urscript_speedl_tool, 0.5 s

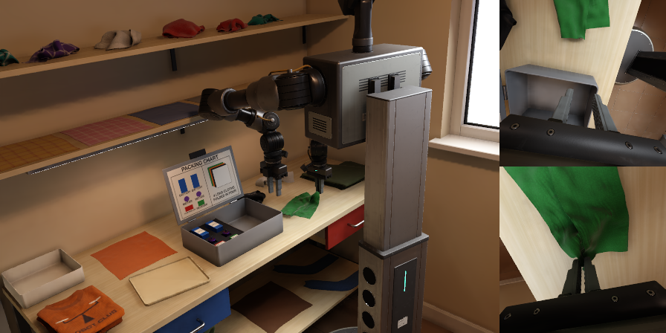R 258 918 1990, 0 100 0, -69 0 72, 7. L 46 795 1743, 0 100 0, 65 0 -76, 34. Base. Camera 1746, -3 36 93, 100 7 0

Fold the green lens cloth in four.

speedl(in_tool([0.000, 0.000, 0.000, 0.00, 0.00, 0.00]), a=5) # right
rq_move(244) # right
speedl(in_tool([0.167, 0.021, 0.066, 0.01, -0.01, -0.56]), a=5) # left
rq_move(176) # left
set_base([0.000, 0.000, 0.000])
